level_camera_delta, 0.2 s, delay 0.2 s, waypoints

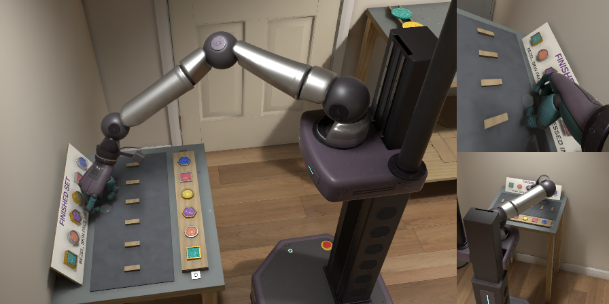R -361 1053 861, 0 100 0, -54 0 -84, 21, tips 17 22 107, 17 71 108, 7 44 75, -10 40 66, -21 39 59. Base. Camera 1917, -1 70 71, 100 1 0

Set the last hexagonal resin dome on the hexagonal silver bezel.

R501518499500501499499t500500500i500500500m500500500r500500499l500500500 B500500500
